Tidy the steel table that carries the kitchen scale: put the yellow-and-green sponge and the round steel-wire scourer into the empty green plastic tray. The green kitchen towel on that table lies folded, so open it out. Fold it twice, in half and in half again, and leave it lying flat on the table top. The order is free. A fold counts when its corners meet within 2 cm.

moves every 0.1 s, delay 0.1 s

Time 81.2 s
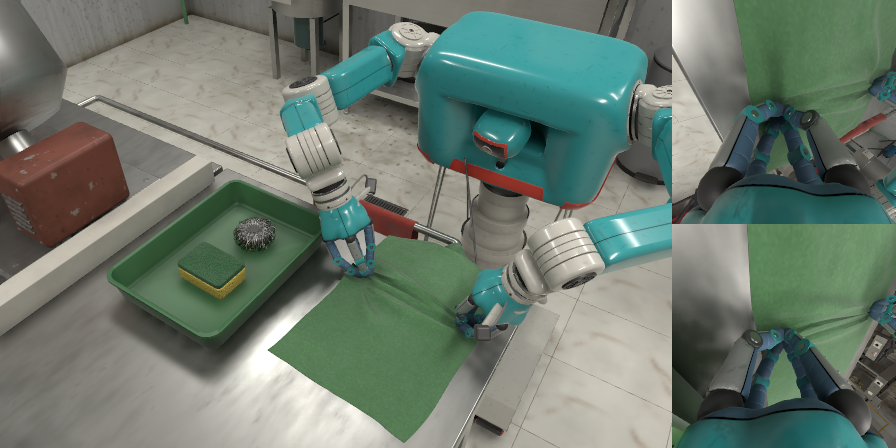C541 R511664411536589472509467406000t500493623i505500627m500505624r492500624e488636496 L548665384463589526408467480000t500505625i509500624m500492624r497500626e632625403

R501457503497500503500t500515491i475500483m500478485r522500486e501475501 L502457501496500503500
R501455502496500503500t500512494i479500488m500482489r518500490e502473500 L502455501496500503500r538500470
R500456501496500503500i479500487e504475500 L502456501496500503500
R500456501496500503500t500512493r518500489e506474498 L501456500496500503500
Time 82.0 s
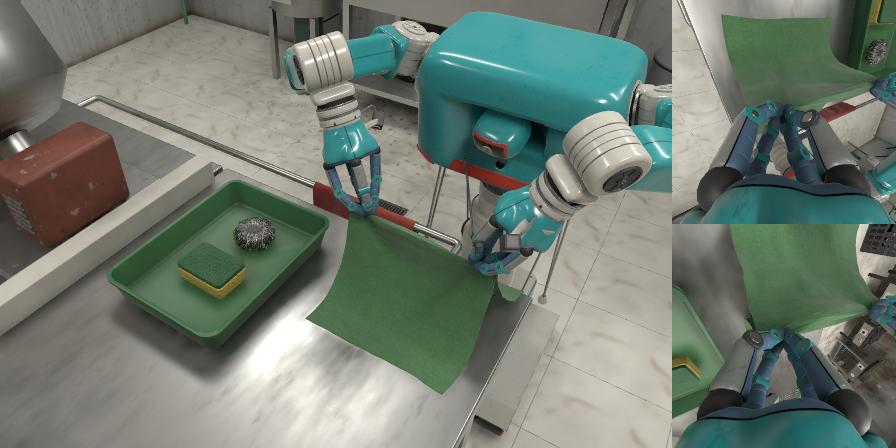C541 R511629411528588461513457411000t500492624i505500627m500506624r492500624e491616496 L548631383455588515411457485000t500506625i509500624m500492625r498500626e632608407

R491461487487499510500 L493461488487499510500
R489466484486499511500 L492466486486498510500
R487472481485499510500t500513492i477500486m500480487r520500488 L490471483485498510500m500535471
R484481477485499510500t500516490i474500483m500477484r523500485 L486481478485499510500
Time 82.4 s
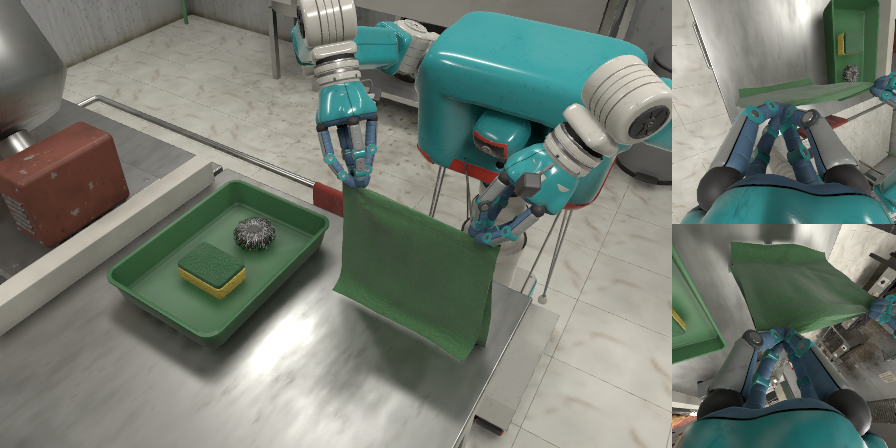C541 R507613405518582446521443420000t500492624i505500627m500506624r492500624e496607495 L544615378443582498418443492001t500506625i509500624m500492625r499500626e632602410

R482490474486499510500t500518488i470500479m500474481r525500482 L483490475485499510500
R481495471485499510500t500520487i468500476m500472478r528500479 L483495472485499510500
R481497471485499510500t500522485i465500473m500469475r530500476 L483497472486499510500
R483498477488500509500t500523483i463500469m500467472r533500473 L485498477488499508500r537500470
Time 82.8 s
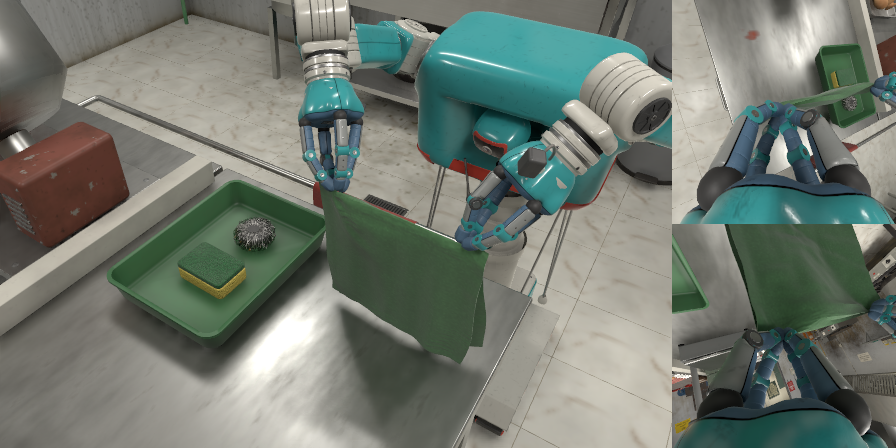C541 R499607393508571430531431434000t500493624i505500627m500505624r493500624e499606493 L537609367432571480427431505001t500506625i509500624m500492625r499500626e630602410

R487499483491500507500 L489499482491499506500
R494499491494500504500 L495498491495499504500
R498499497
hold
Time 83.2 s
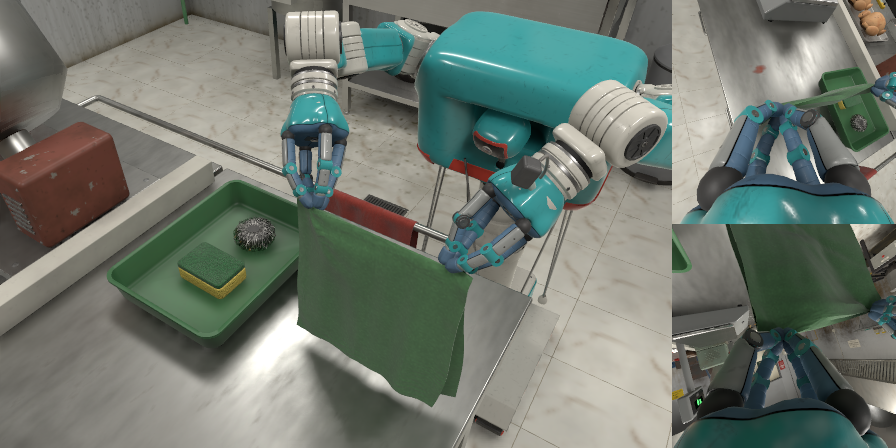C541 R494607385502561421539427444000t500493624i505500627m500505624r493500624e501608491 L532609359426561471434426514001t500506625i509500624m500492625r499500626e627605410

hold
hold
hold
R500498502
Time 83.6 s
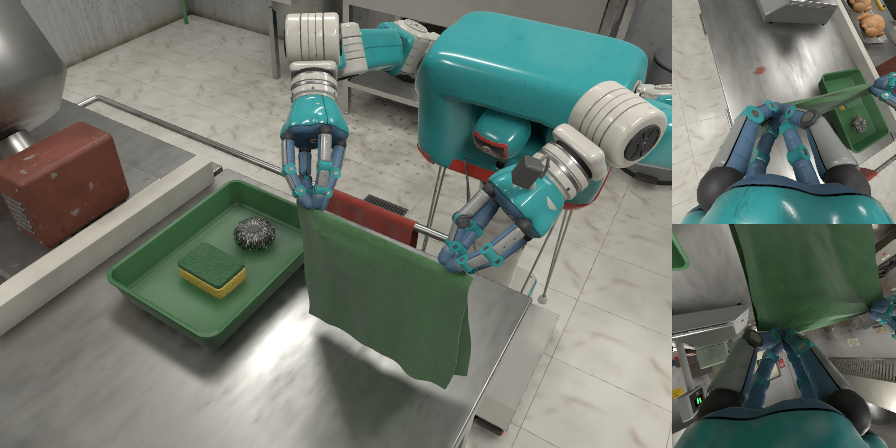C541 R493607385501560420539426445000t500493624i505500627m500505624r493500624e501608491 L532609359426560471434426514001t500506625i509500624m500492625r499500626e627605410

hold
L501498500
hold
hold
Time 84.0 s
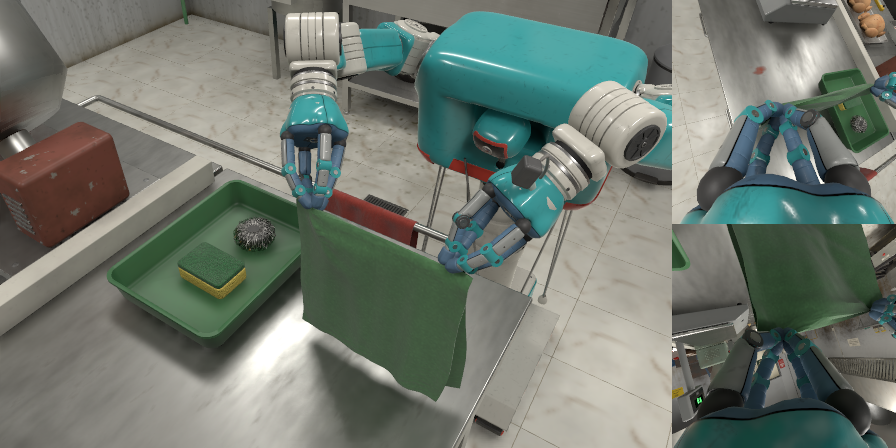C541 R493607385501560420539426445000t500493624i505500627m500505624r493500624e501608491 L532609359426560471434426514001t500506625i509500624m500492625r499500626e627605410

L501498501499500500500
hold
hold
hold
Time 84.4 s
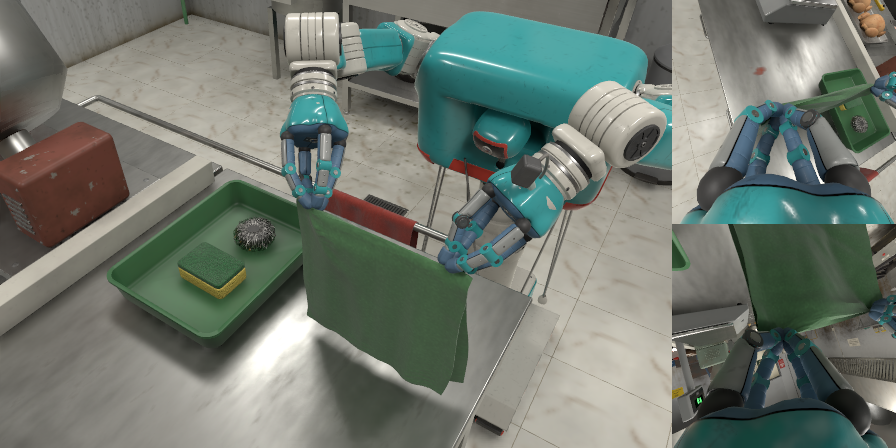C541 R493607385501560420539426445000t500493624i505500627m500505624r493500624e501608491 L532609359426560470434426515001t500506625i509500624m500492625r499500626e627605410

hold
hold
hold
hold
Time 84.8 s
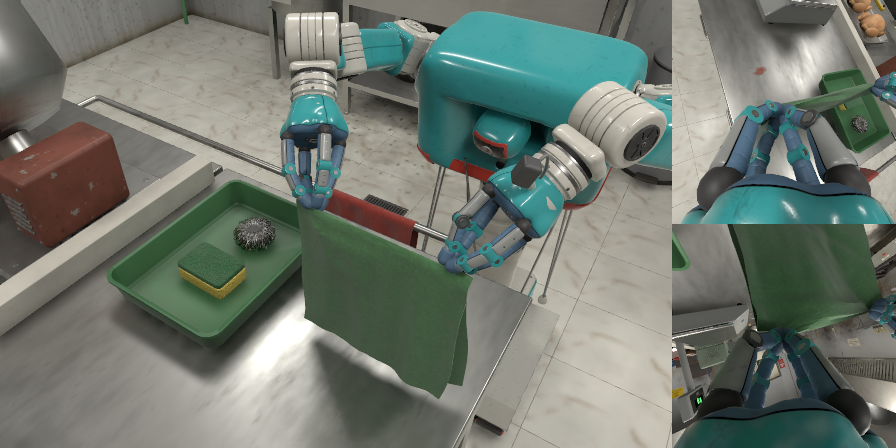C541 R493607385501560420539426445000t500493624i505500627m500505624r493500624e501608491 L532609359426560470434426514001t500506625i509500624m500492625r499500626e627605410

hold
hold
hold
hold
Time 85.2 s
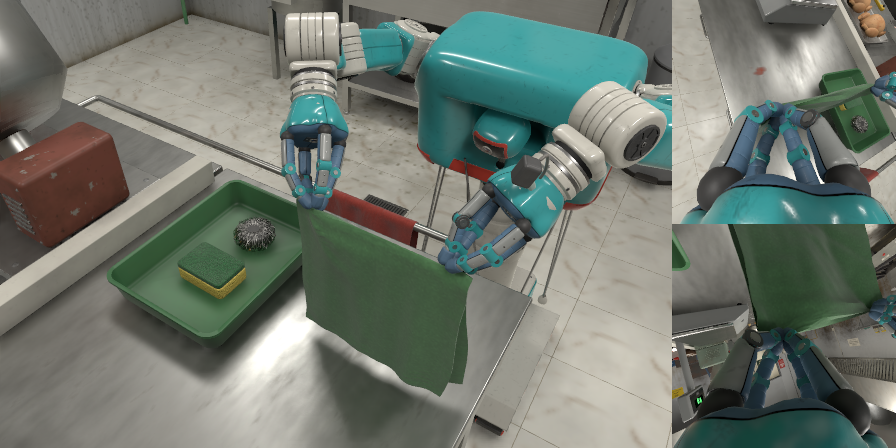C541 R493607385501560420539426445000t500493624i505500627m500505624r493500624e501608491 L532609359426560470434426514001t500506625i509500624m500492625r499500626e627605410

hold
hold
hold
hold
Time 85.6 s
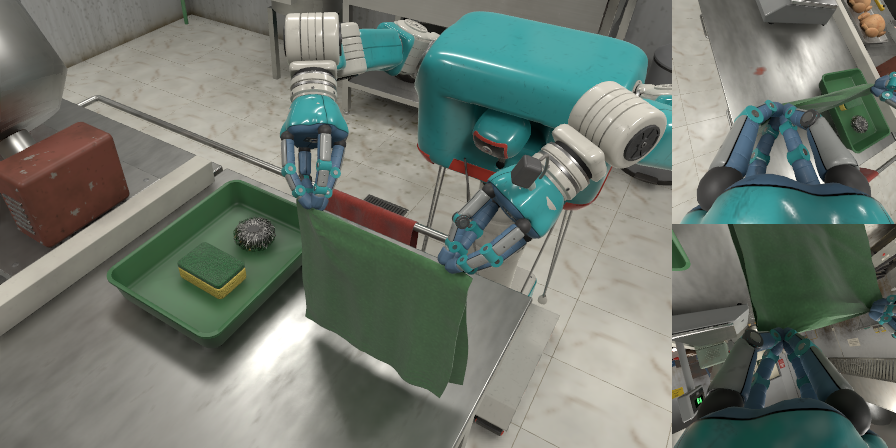C541 R493607385501560420539426445000t500493624i505500627m500505624r493500624e501608491 L532609359426560470434426514001t500506625i509500624m500492625r499500626e627605410

hold
hold
hold
hold
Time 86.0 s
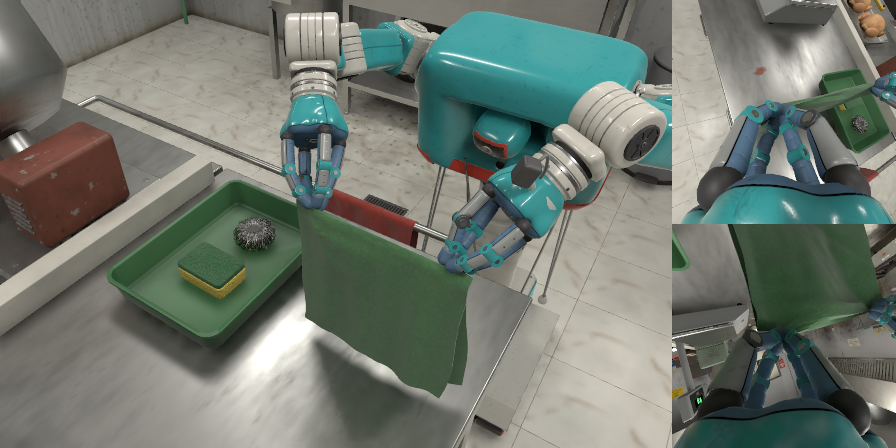C541 R493607385501560420539426445000t500493624i505500627m500505624r493500624e501608491 L532609359426560470434426514001t500506625i509500624m500492625r499500626e627605410

hold
hold
hold
hold
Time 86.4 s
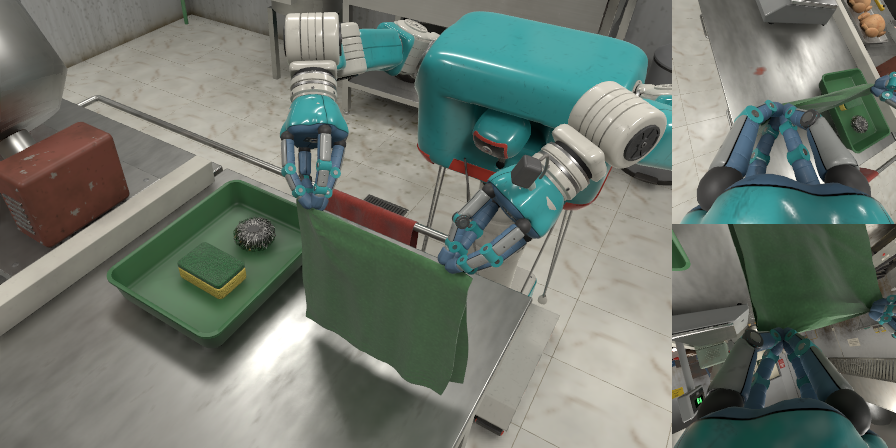C541 R493607385501560420539426445000t500493624i505500627m500505624r493500624e501608491 L532609359426560470434426514001t500506625i509500624m500492625r499500626e627605410

hold
hold
hold
hold
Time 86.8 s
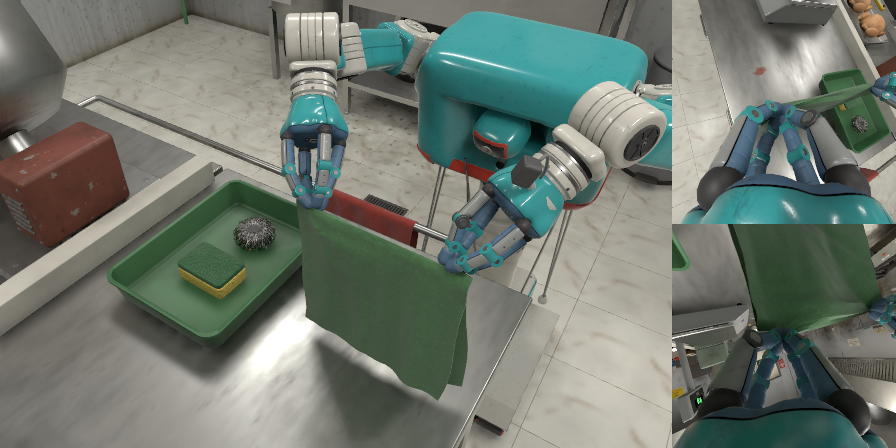C541 R493607385501560420539426445000t500493624i505500627m500505624r493500624e501608491 L532609359426560470434426514001t500506625i509500624m500492625r499500626e627605410

hold
hold
hold
Lr537500470
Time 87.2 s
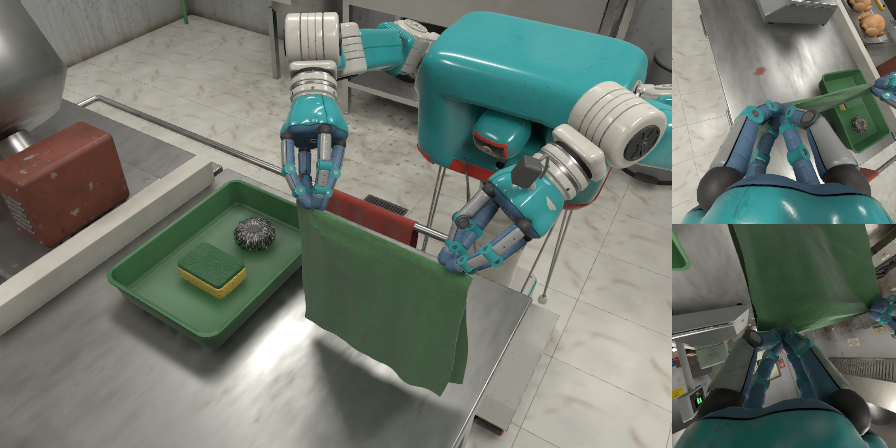C541 R493607385501560420539426445000t500493624i505500627m500505624r493500624e501608491 L532609359426560470434426514001t500506625i509500624m500492625r499500626e627605410

hold
hold
hold
hold
hold
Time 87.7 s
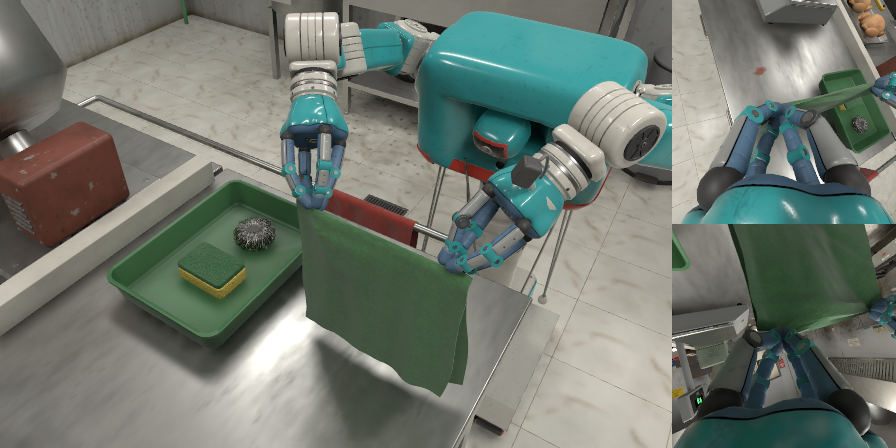C541 R493607385501560420539426445000t500493624i505500627m500505624r493500624e501608491 L532609359426560470434426514001t500506625i509500624m500492625r499500626e627605410

hold
hold
hold
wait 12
R503509504 L504508504
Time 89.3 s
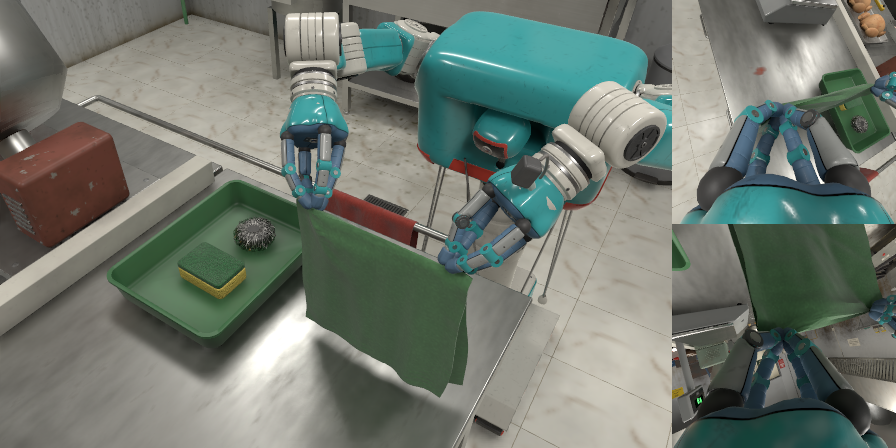C541 R493607385501560420539426445000t500493624i505500627m500505624r493500624e501608491 L532609359426560470434426514001t500506625i509500624m500492625r499500626e627605410

R505519508e474516511 L506519508e522506490
R507527512e469521515 L508527511
R511527516e470521518 L510527515
R513527520 L513527518
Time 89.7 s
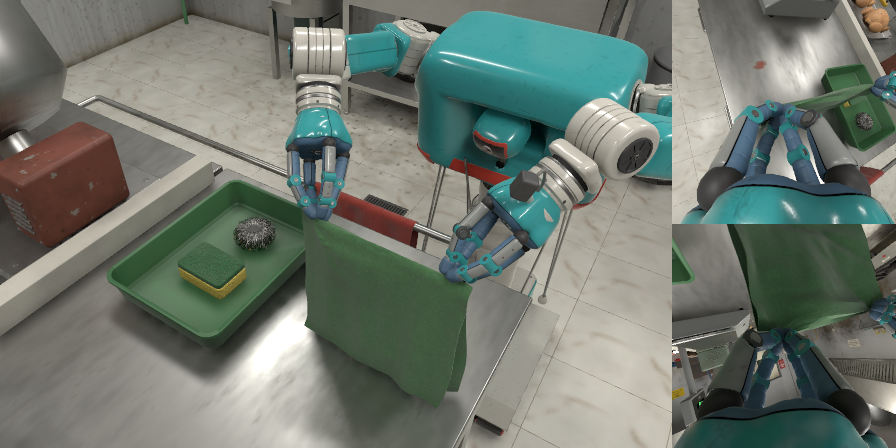C541 R495614387501560420539426445000t500493624i505500627m500505624r493500624e493614495 L533616361426560470434426515001t500506625i509500624m500492625r499500626e635607407

R514524521500499499500 L514525520
R514525522 L515524522
R514524522 L515524521
R514523522 L514523521
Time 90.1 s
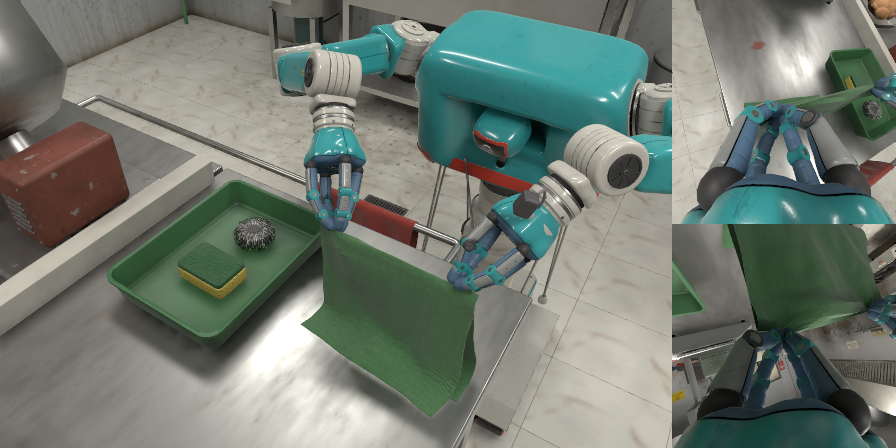C541 R500626395502560420539426445000t500493624i505500627m500505624r493500624e482622502 L539628369426560470434426514001t500506625i509500624m500492625r499500626e647610404

R515523522 L514524521
R514524522 L514524521
R514524522t500521486i466500474m500470476r530500477 L515524521
R514523522t500515491i475500484m500478485r522500486e490510513 L515522522
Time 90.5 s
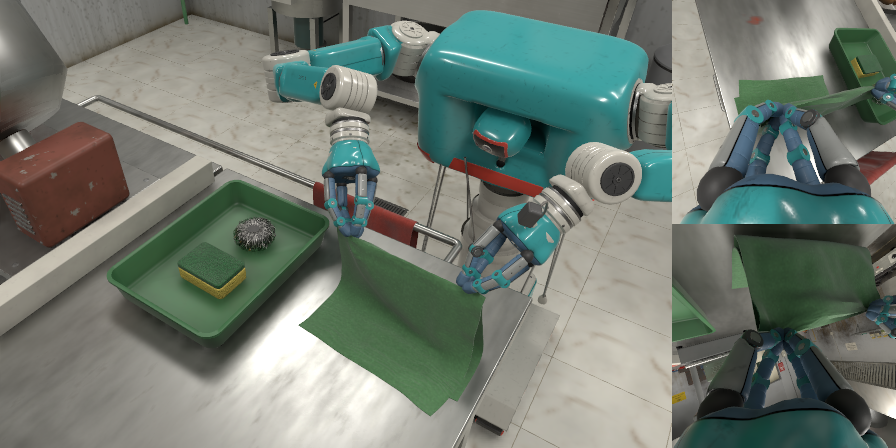C541 R506636404502560420539426445000t500493624i505500627m500505624r493500624e476628509 L544638378426560470434426514001t500506625i509500624m500492625r499500626e656612403

R515521522t500516490i472500482m500476483r524500484 L515522522499500500500
R515521522499500501500t500518488i469500478m500473480r527500481 L515522522498500501500
R515520523498500502500t500517489i471500480m500475482r525500483 L515521523498500502500
R515520524497500502500t500512493i479500487m500482488r518500489 L515520523498500502500e515508500
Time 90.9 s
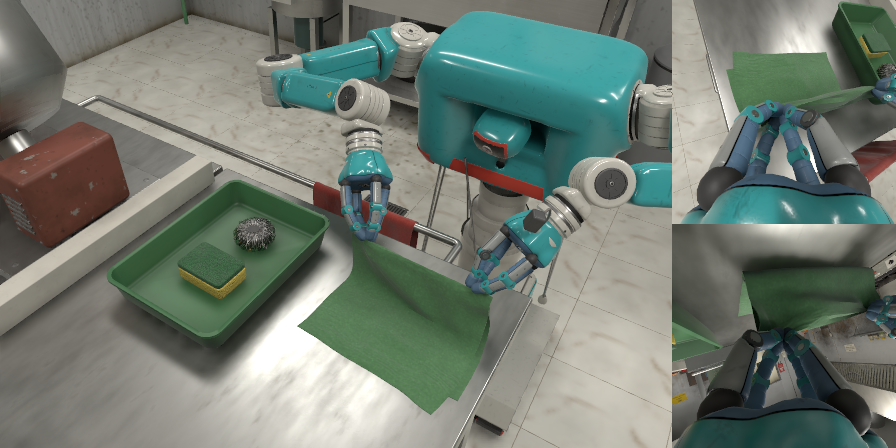C541 R512647413501560420539426445000t500493624i505500627m500505624r492500624e472633514 L551649387426559469435426515001t500506625i509500624m500492625r499500626e663616402

R516521524 L515520523498500501500e513509500
R516521524498500501500 L515521523498500501500e510511500
R515521523498500502500 L515521522498500501500
R513516520498500502500m500482489 L513517520498500501500
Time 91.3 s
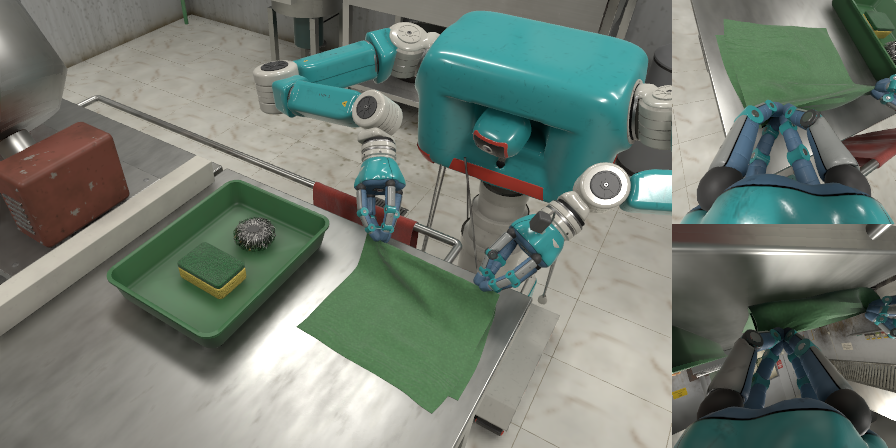C541 R519656423500557418541425448000t500492624i505500627m500505624r492500624e470640519 L557658397424557468436425517001t500506625i509500624m500492625r499500626e668620402

R511513517498500501500 L511513517498500501500
R507507510 L507508510
hold
hold
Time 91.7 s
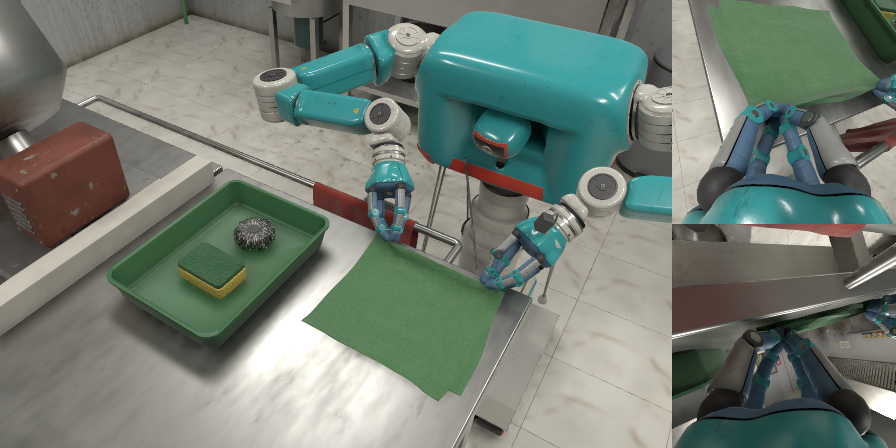C541 R523663429499554416542424450000t500492624i505500627m500506624r492500624e469645521 L561664403423555466437424519001t500506625i509500624m500492625r499500626e671625402

R500499500
hold
hold
L502499503
L504500506
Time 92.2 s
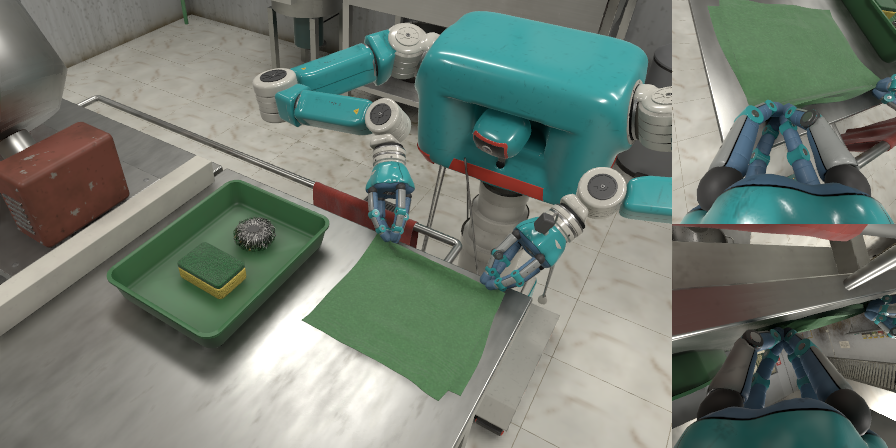C541 R523663429499555416542424450000t500492624i505500627m500506624r492500624e469645521 L561664403423555466437425519001t500506625i509500624m500492625r499500626e671625402

L505501507
L505500506
L503499504r537500470
Lr537500470
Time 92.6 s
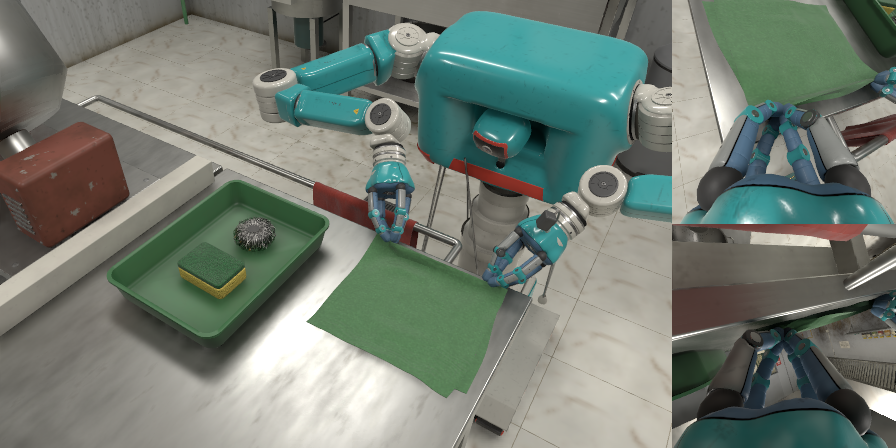C541 R523663429499555416542424450000t500492624i505500627m500506624r492500624e469645521 L563665406423555466437425519001t500506625i509500624m500492625r499500626e672626402

Lr537500470
Lr537500470
Lr537500470
Lr537500470
Lr537500470
Lr537500470
Lr537500470
Lr537500470
Lr537500470
Lr537500470
Lr537500470
Lr537500470
Lr537500470
Lr537500470
Lr537500470
Lr537500470
Lr537500470
Lr537500470
Lr537500470
Lr537500470
Lr537500470
Lr537500470
Lr537500470
Lr537500470
Lr537500470
Lr537500470
Lr537500470
Lt500474481i468500475m500535472r536500472
L500498502t500484489i478500484m500524482r524500483
L500497502t500502496i497500495m500504494r501500494
L499496503t500512498i510500499m500490498r483500497
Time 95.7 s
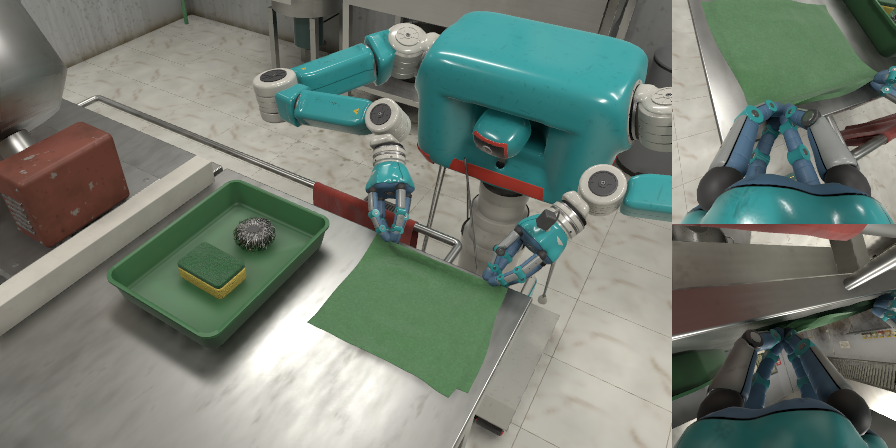C541 R523663429499555416542424450000t500492624i505500627m500506624r492500624e469645521 L563665406424555466437425519001t500506625i509500624m500491625r497500626e672626402

L499495503t500512500i511500500m500488498r482500497
Lt500510500i512500501m500487499r482500498
L500497502t500505500i506500501m500490501r491500500
L500497503m500491501
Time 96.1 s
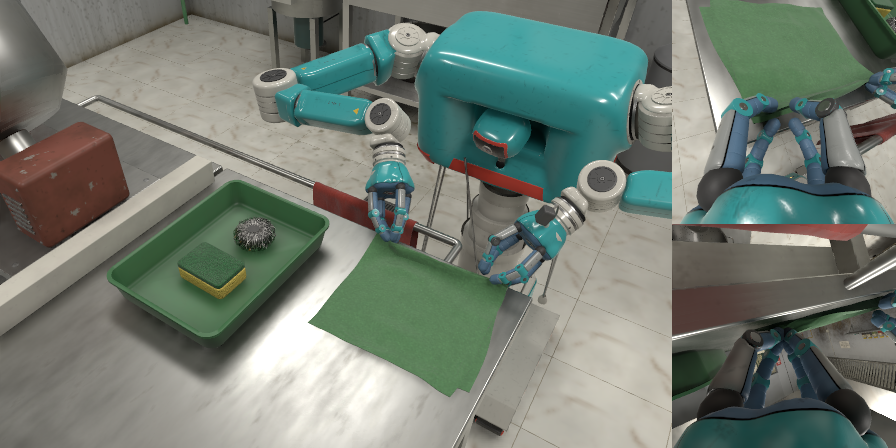C541 R523663429499555416542424450000t500492624i505500627m500506624r492500624e469645521 L562664407423555466437424520021t500518623i519500623m500484621r481500623e671625402

L500495504m500492502
L504488508i499500500m500493502
L505481508500499499500m500497502e501484503
L499478497499496496500m500502501
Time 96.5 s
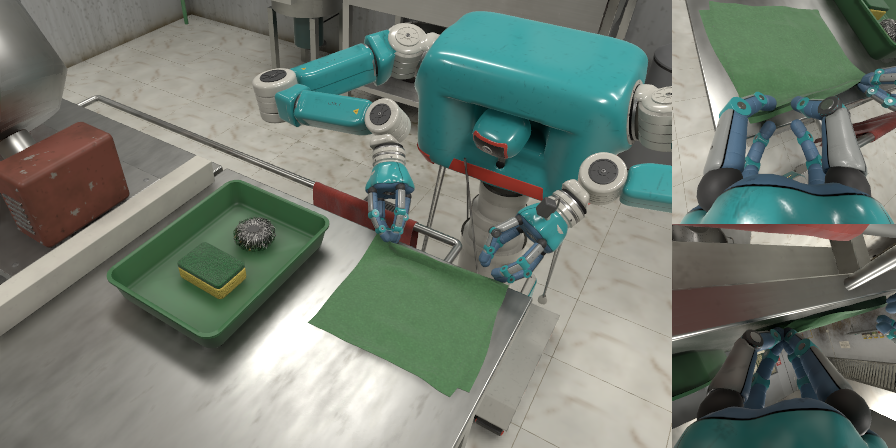C541 R523663429499555416542424450000t500492624i505500627m500506624r492500624e469645521 L563660409424555466437425519030t500520623i520500623m500476623r480500623e671624402

L491479483499492491500m500504500
L483482472500489488500
L479486465500488487500m500503500
L478488462500488486500m500502500
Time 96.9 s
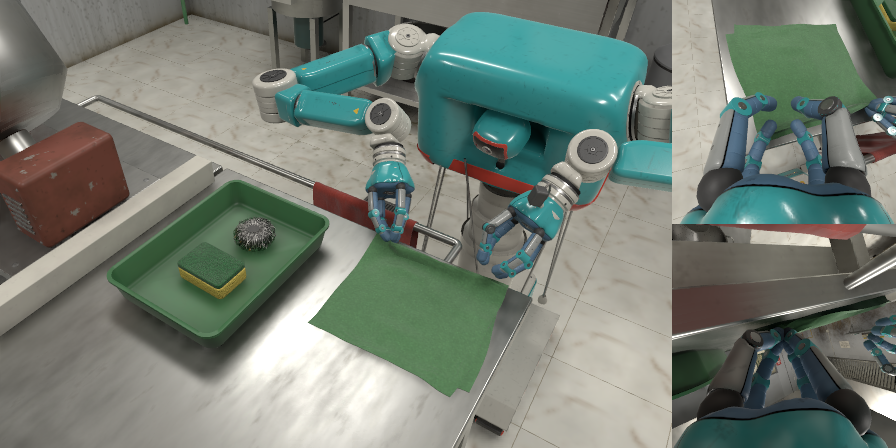C541 R523662429499555416542424450000t500492624i505500627m500506624r492500624e469645520 L559653400437564457426434511027t500520623i520500623m500479623r480500623e664615403

L478488462500488486500e457485504
L478489462500487487500
L478492461499486489500
L477501460499484493500
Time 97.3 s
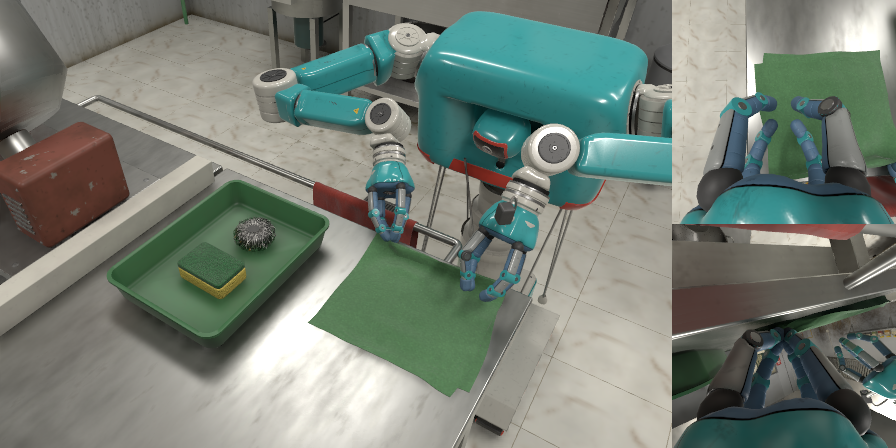C541 R523663429499555416542424450000t500492624i505500627m500506624r492500624e469645521 L549649383460575448413451496026t500520623i520500623m500480623r480500623e646610404

L476508461499482498500
L476511461500481500500
L477513462500482501500
L480514466499484501500
